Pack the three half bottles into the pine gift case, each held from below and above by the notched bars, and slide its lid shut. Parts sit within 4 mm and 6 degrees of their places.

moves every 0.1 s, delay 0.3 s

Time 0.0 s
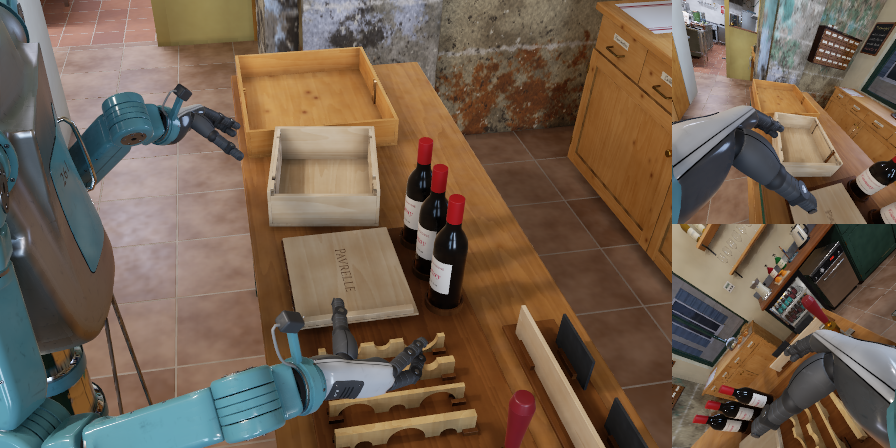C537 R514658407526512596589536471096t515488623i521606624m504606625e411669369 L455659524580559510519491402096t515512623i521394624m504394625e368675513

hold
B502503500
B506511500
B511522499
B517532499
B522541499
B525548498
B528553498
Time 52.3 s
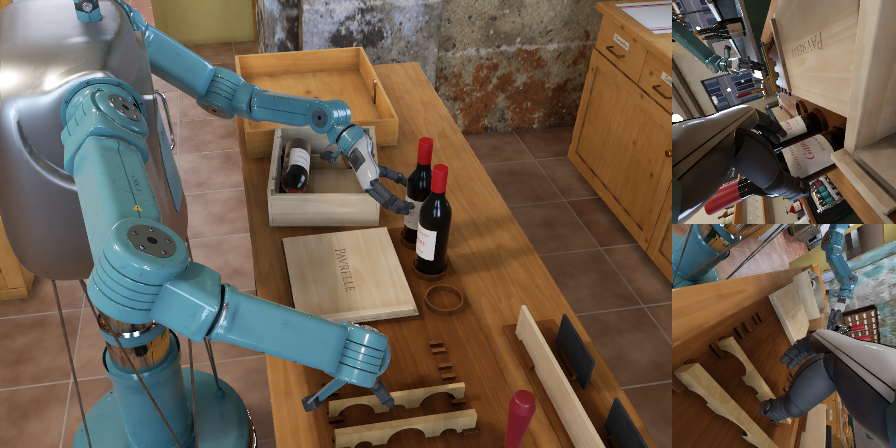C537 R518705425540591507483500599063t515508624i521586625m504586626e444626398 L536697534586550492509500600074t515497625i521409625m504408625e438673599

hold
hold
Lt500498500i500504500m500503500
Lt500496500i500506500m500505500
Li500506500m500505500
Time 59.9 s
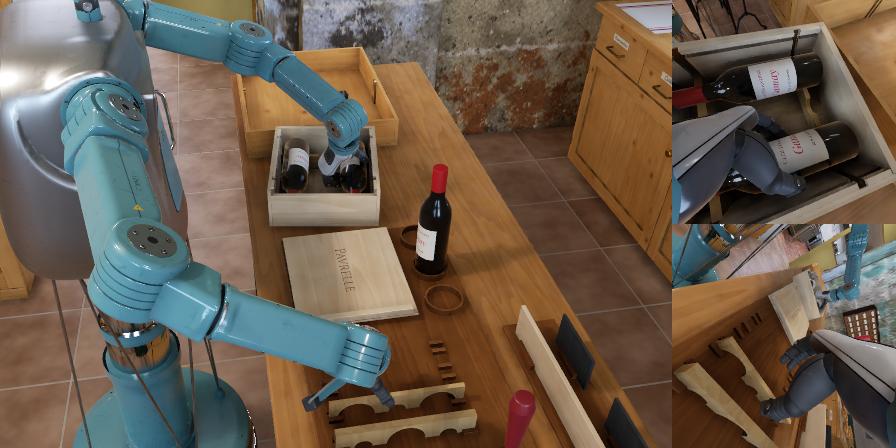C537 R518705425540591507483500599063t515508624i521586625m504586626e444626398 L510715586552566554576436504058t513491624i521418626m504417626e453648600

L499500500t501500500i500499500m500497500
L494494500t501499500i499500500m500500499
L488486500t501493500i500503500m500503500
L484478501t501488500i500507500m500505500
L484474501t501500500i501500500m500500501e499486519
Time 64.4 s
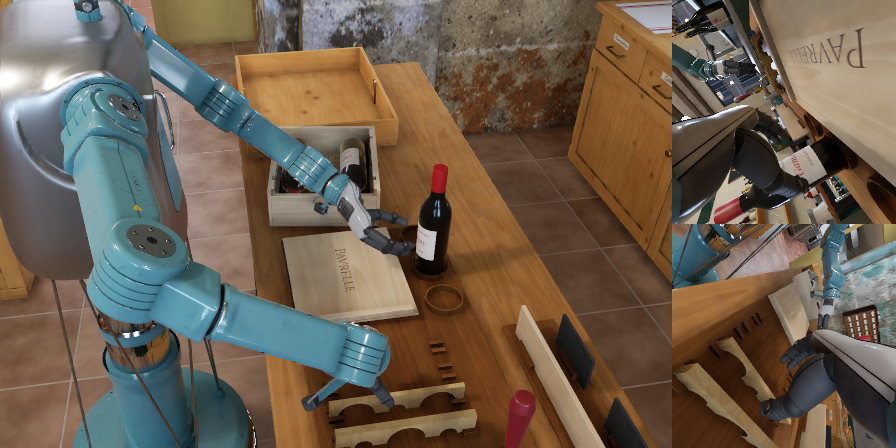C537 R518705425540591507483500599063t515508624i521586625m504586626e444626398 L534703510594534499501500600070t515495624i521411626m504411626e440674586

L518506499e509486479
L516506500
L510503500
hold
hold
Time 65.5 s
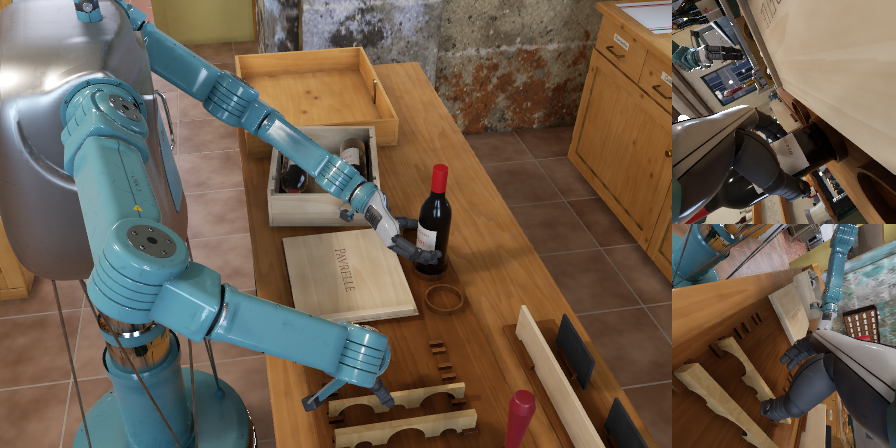C537 R518705425540591507483500599063t515508624i521586625m504586626e444626398 L545707509594534499501500600071t515497624i521410626m504410625e447664573

Lt500496500i500504500m500505500
Lt500496500i500504500m500505500
Lt500501500i500504500m500505500
Li500505500m500500499
Lt500499500i500500499m500501500
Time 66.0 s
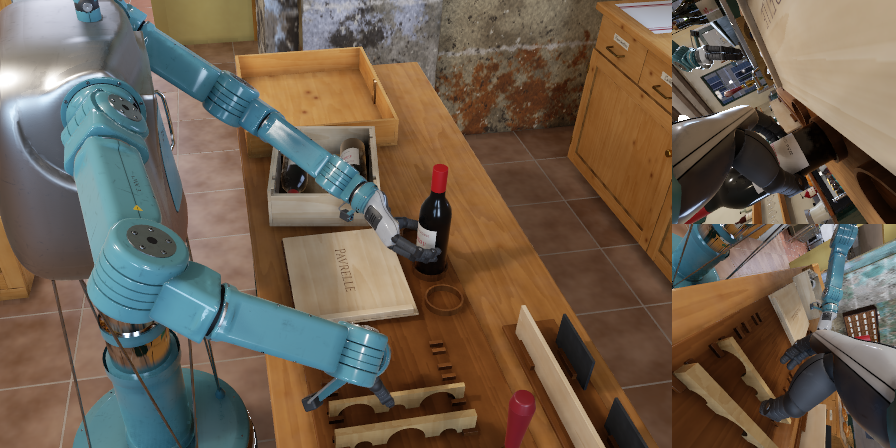C537 R518705425540591507483500599063t515508624i521586625m504586626e444626398 L545707510594534499501500600058t515491624i521417626m504418626e447664573

Lt501483499i500508499m500505499
Lt502467494i499517497m500511498
Lt503458489i499525495m500515496
Li499525495
Lt503459489i500528494m500517496
Lt503459488
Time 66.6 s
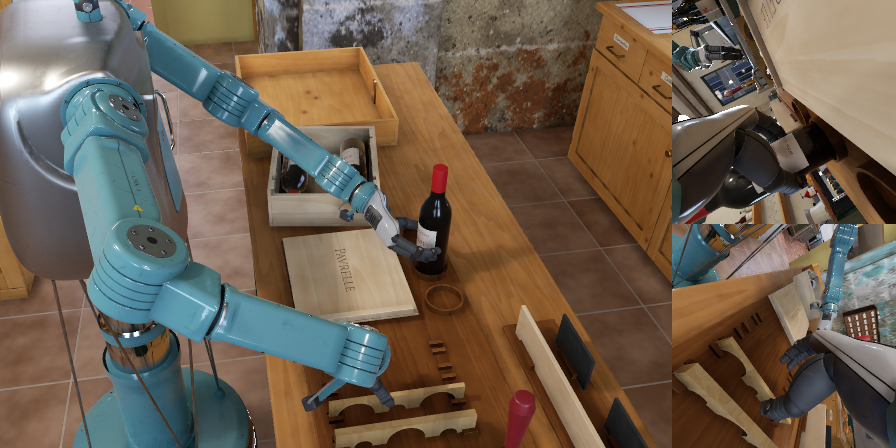C537 R518705425540591507483500599063t515508624i521586625m504586626e444626398 L545707510594534499501500600053t515488624i521419625m504419625e447664573

hold
L500498500
L501489500
L500478500
L498468502497499500500
L495467507493497502500
L493474512489495503500
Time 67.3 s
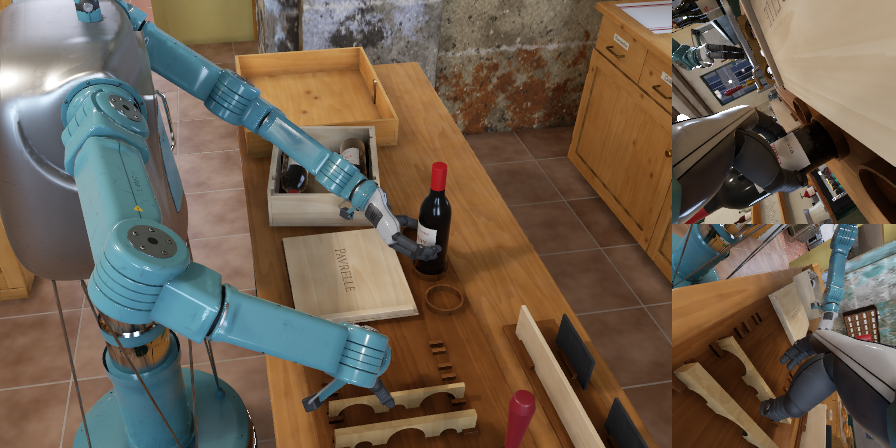C537 R518705425540591507483500599063t515508624i521586625m504586626e444626398 L546705510594535499501500600053t518488625i522420625m504420625e447664575

L491483516485494504500e490515523
L489491519484493504500e486519521
L488492519484493504500e482521518
L485493520483493504500t499458488e478524516
L483493520483494504500e475526514
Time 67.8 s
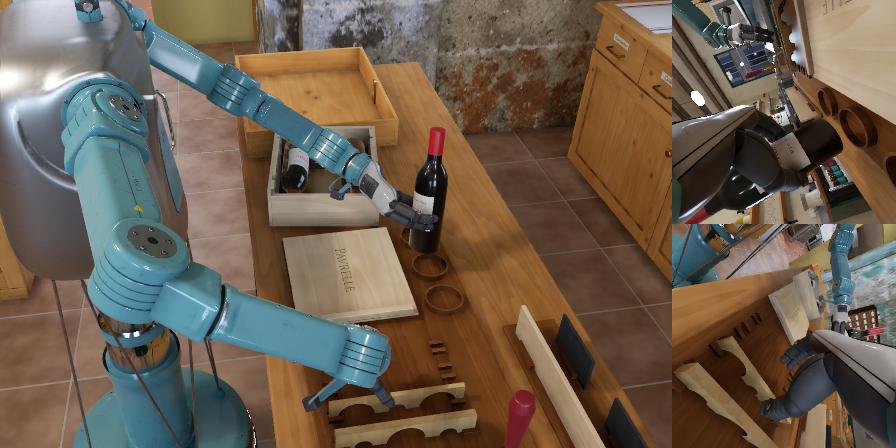C537 R518705425540591507483500599063t515508624i521586625m504586626e444626398 L542693515592540500492518598053t518488625i522420625m504420625e446666587

L481495521484493504500e472526512
L479495522484493504500e469525509
L476495522484493504500e466525508
L475495523484493504500
L474496523484493504500t498458488i499526494m501516496
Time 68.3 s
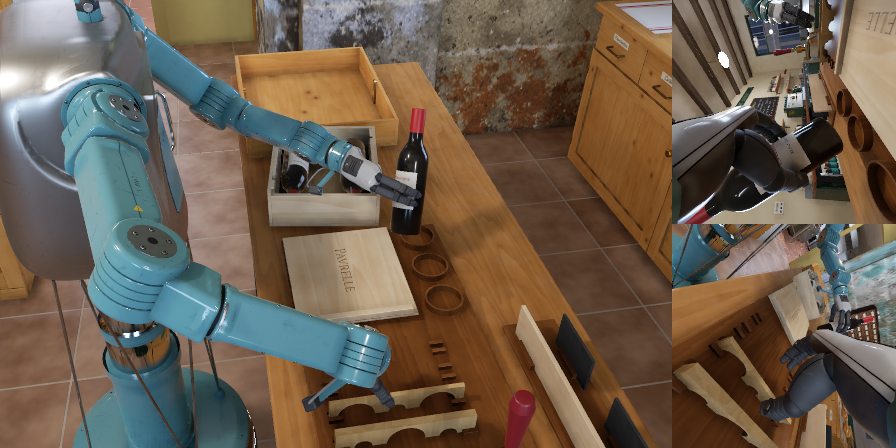C537 R518705425540591507483500599063t515508624i521586625m504586626e444626398 L534691526588548498477545586053t518488625i522420625m504421625e434678596

L474496523484493504500
L473496522484493504500
L473496522484493504500
L474496522484493504500
L474497522484493504500
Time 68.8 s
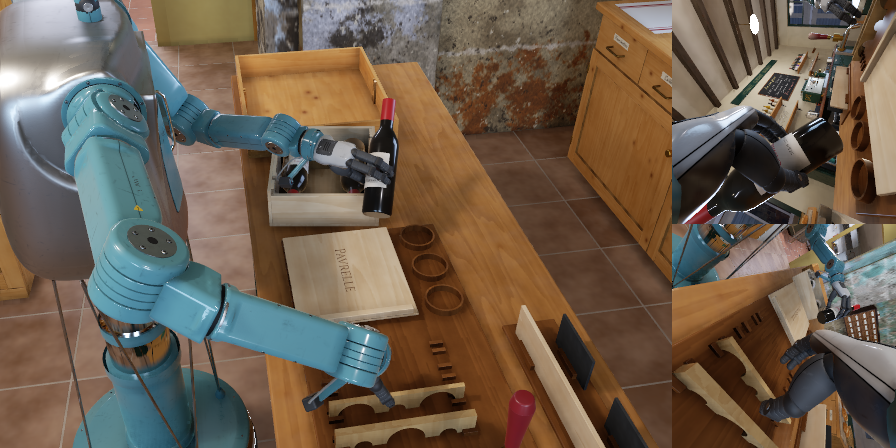C537 R518705425540591507483500599063t515508624i521586625m504586626e444626398 L520690539584554493462566565053t518489625i522420625m505421626e416690600

L474497522484493504500t498458487
L474497523484493504500
L475498524484493504500
L477501525484493504500
L479503525484494504500
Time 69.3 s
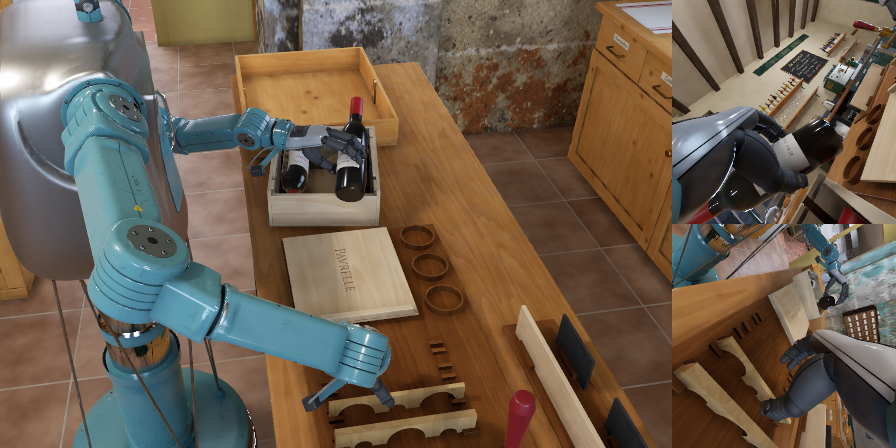C537 R518705425540591507483500599063t515508624i521586625m504586626e444626398 L506689552580558487449578537053t516489624i522421625m505421626e395697598

L481504525485494504500
L485505522487494504500
L489504518490495503500
L494502510
L498500503t503456488i498523495m500515495
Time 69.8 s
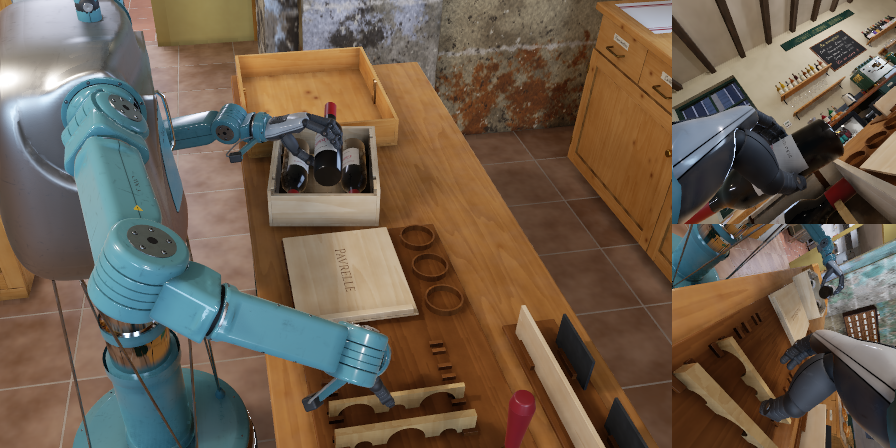C537 R518705425540591507483500599063t515508624i521586625m504586626e444626398 L495691565577560479440580507053t514490624i522422625m505422626e378698597

L500499500500500500500
L500498499
L500499500
L500506501496501503500
L500514503490502506500
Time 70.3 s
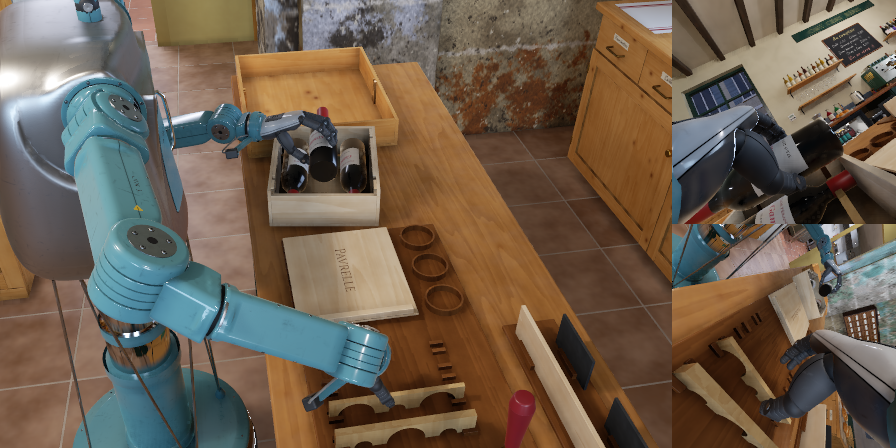C537 R518705425540591507483500599063t515508624i521586625m504586626e444626398 L493692569577560477438579499053t514490624i521422625m504422626e373697596

L500519504486503509500
L501520503486503511500
L501517502491503514500t504456488
L502513502496503517500
L502510502499503518500
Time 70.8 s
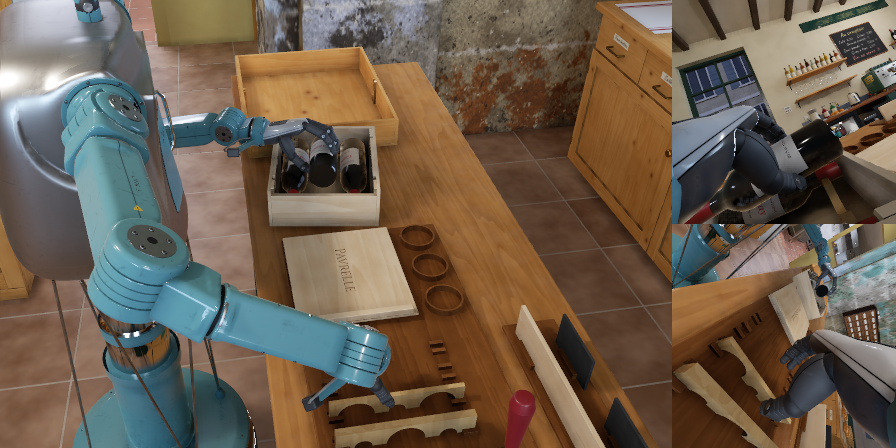C537 R518705425540591507483500599063t515508624i521586625m504586626e444626398 L493699569569563464431571489053t514490624i520422625m504422626e374697600

L502508501501503519500
L502507500503503519500
L502506499505503518500
L502505499508501516500
L502505498511500513500
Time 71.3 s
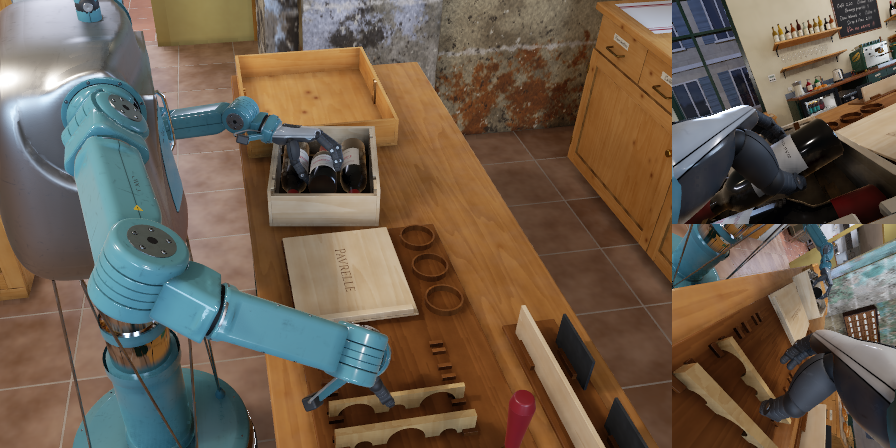C537 R518705425540591507483500599063t515508624i521586625m504586626e444626398 L494707570544579457411545490053t514490624i520422625m504422626e381696607

L501504497515498508500t506456488
L500504496519497505500
L500503496520497503500
L500503496519497502500e512500489
L500503496516497502500e513498496
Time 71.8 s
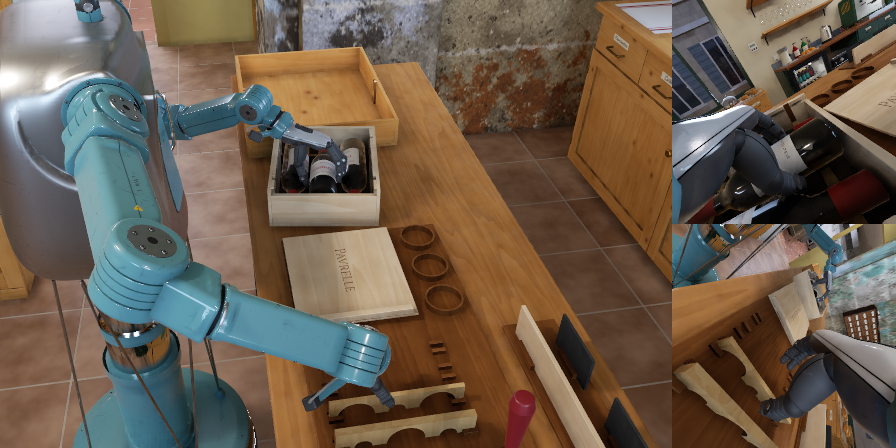C537 R518705425540591507483500599063t515508624i521586625m504586626e444626398 L494711569524594474403524496053t514490624i521422625m505421626e393695606

L500502497513498502500e514497502
L500500499508499501500
L500500500
hold
hold
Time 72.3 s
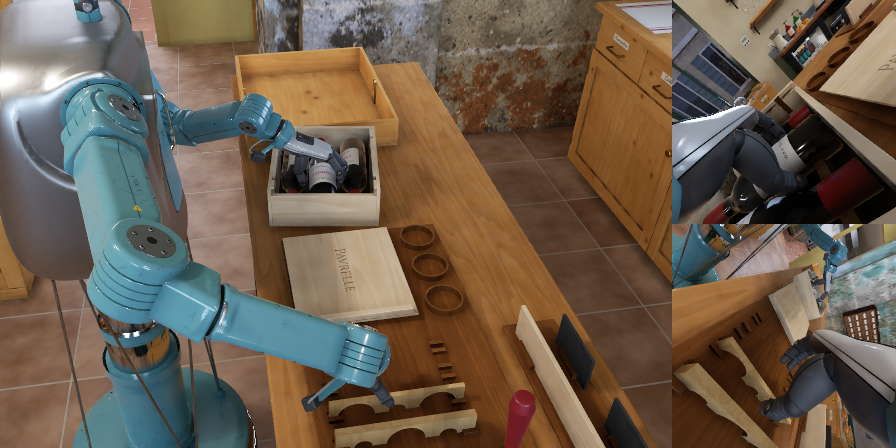C537 R518705425540591507483500599063t515508624i521586625m504586626e444626398 L494714568521598503402521498053t516490624i520422625m505422626e400695602

L500499500t502462491i500521496m500513496
L500500500t501483498i500509499m500506498
Lt500501500i500499500m500499500
Lt500501500
Lt500502500i500498500m500499500
Lt500502500i500498500m500498500
Lt500504499i500496500m500496500
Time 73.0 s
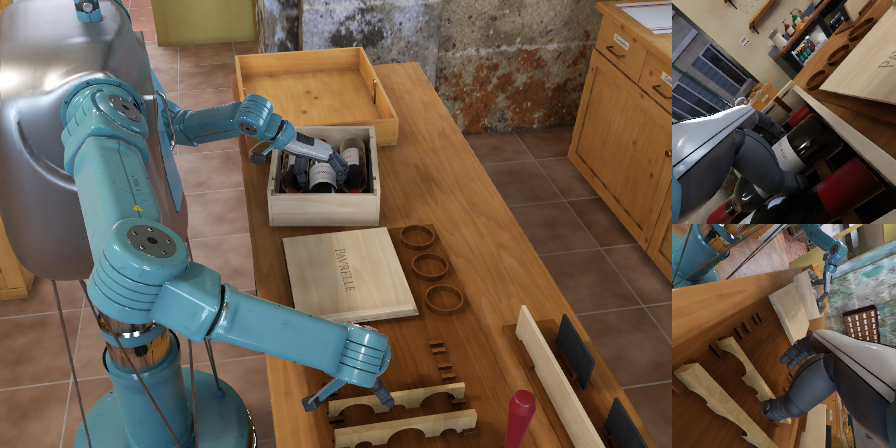C537 R518705425540591507483500599063t515508624i521586625m504586626e444626398 L494714568521598504402521498055t516491624i521421625m505420626e401695602

L499500500i500495500m500494499
Rt500503500i500497500m500497500 L499498500t499503499i500497500m500497499
Rt500508500i500492500m500491500 L499489500t498502500
Rt500512500i500488500m500488500 L500479501t498501500m499499500
Rt500511500i500488500m500488500 L503471502t499498500
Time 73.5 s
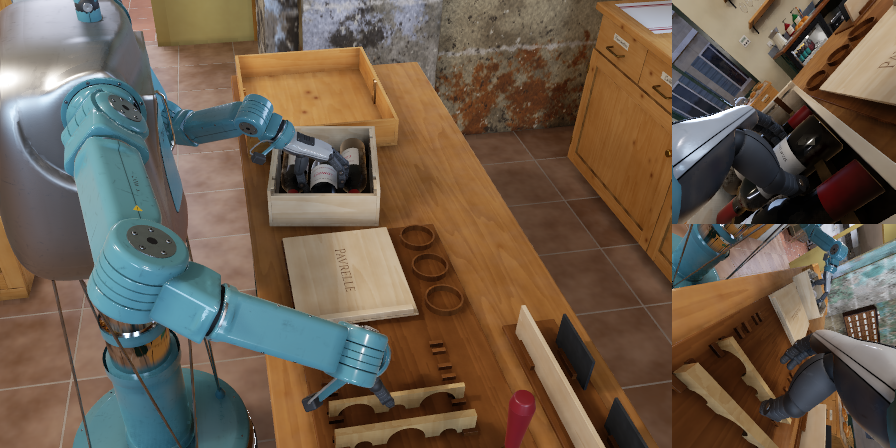C537 R518705425540591507483500599063t515508624i521586625m504586626e444626398 L494713568521598504402521498062t517493624i521415625m505416625e401695602

Rt500510500i500488500m500487500 L506467504e520492504
Rt500510500i500495500m500494500 L513465512501502500500e526488511
Rt500503500i500495500m500494500 L518465522502506500500m500501500
Rt500504500i500496500 L514471528503511499500
R501501500t500502499i500497499m500498499 L507477530505516498500
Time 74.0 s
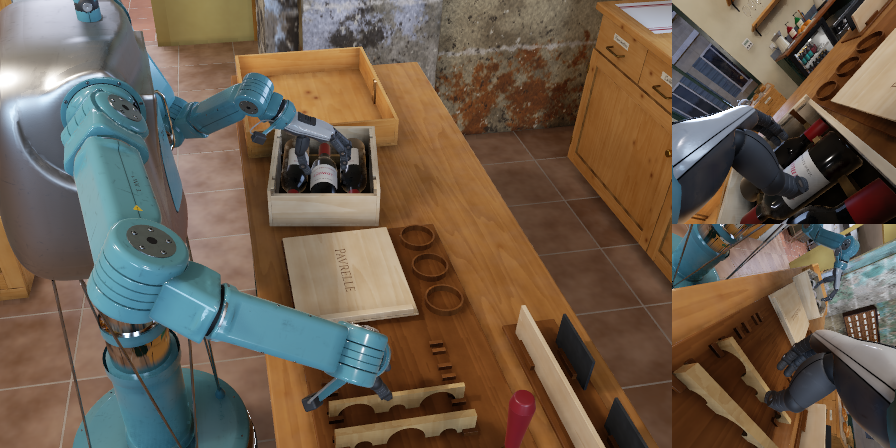C537 R518705425540591507483500599032t515522625i521570625m504569626e444626398 L496700570521598504402521499063t515493624i521415625m504415625e407693602

R504508501t501512497i500493498m500496498 L501483530506518498500
R507516502t500502500i500499500m500499500 L498487529506519498500
R509520502t500506499i500496500m500498500 L498490528506519498500
R508519502t499496501i500503501m500502501 L498490528506518498500
R507517502 L497489528506518498500
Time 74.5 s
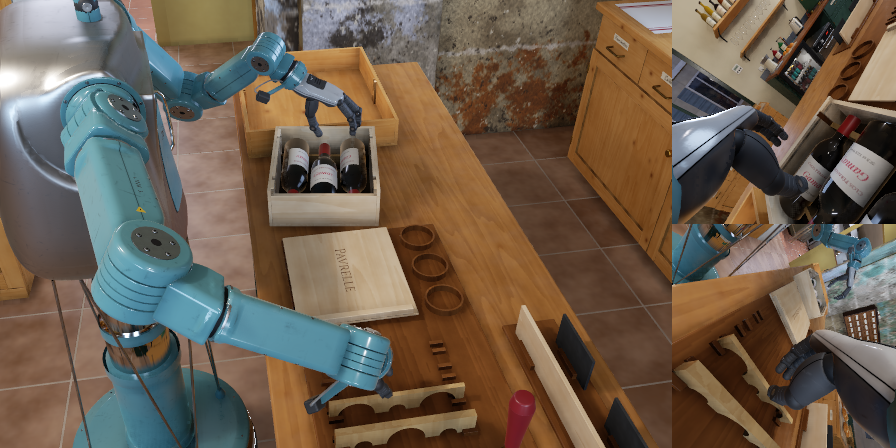C537 R519708425540591507483500598017t516532623i521563624m504564624e445627398 L500687585525597507406523525062t515492624i521415625m504415625e414685617

R506514501 L497489528506518498500
R504508500 L497490528506518497500
L497490528506519498500
R500500500 L497489528506519498500
L498489528506518498500
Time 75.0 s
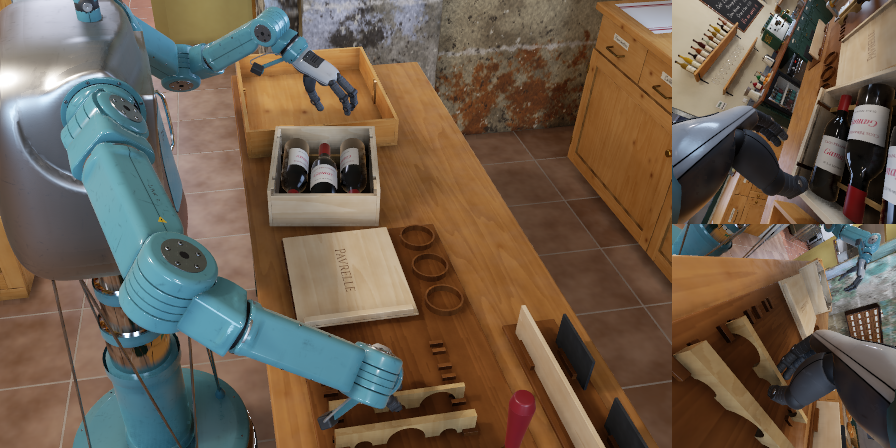C537 R523717426540591507483500598021t515529624i521565625m504565625e451634402 L500681600532594508421521558062t515492624i521415625m504415625e409675634

L498490528506518498500
L497490528506519498500
L497490528506519498500
L497489528507518498500
L497489528507518498500
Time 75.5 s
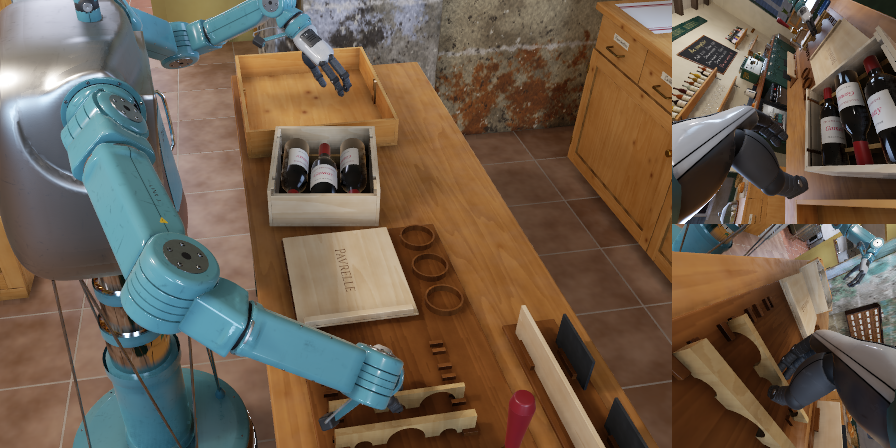C537 R523717426540591507483500599022t515529624i521565625m504565625e451635402 L499676613538592507444517581062t515492624i521415625m504415625e406665643

L497490528507518498500
L498490528507518498500
L498490527506518498500
L498491523505516498500
L499493518505512499500
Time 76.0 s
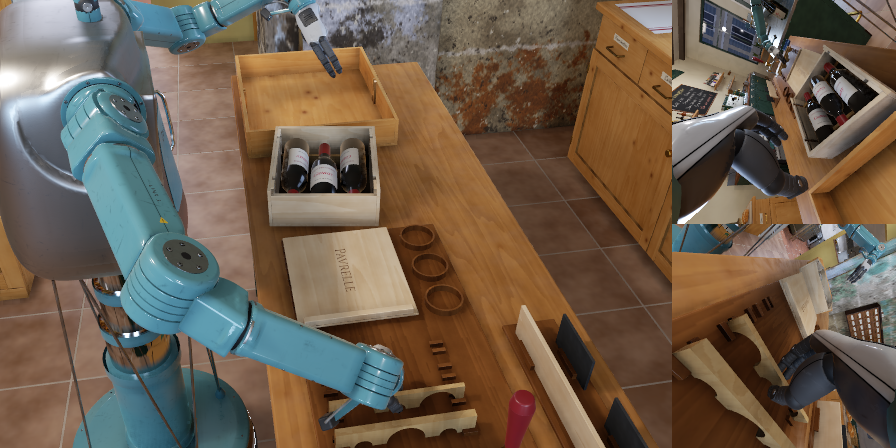C537 R523717426540591507483500599022t515529624i521565625m504565625e451635402 L497670629544590503479507597062t515492624i521415625m504415625e410657647

L499496510503506500500
L500499504501502500500
hold
L500500500
hold
